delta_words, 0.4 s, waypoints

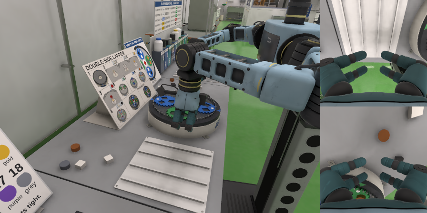R 192 431 1087, 0 100 0, 97 0 23, 26, tips 19 -21 109, 19 21 109, -19 21 109, -19 -21 109. L 84 348 518, 0 100 1, 30 0 95, 25, tips 19 21 110, 19 -21 109, -19 -21 109, -19 21 109. Base. Camera 503, 1 47 88, 100 -3 0

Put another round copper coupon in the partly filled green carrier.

R right 17 down 40 away 61 ccw 13 close 1t500500500i500500500m500500500r500500500 L right 0 tipaway 0 open 1t500500500i500500500m500500500r500500500 B500500500
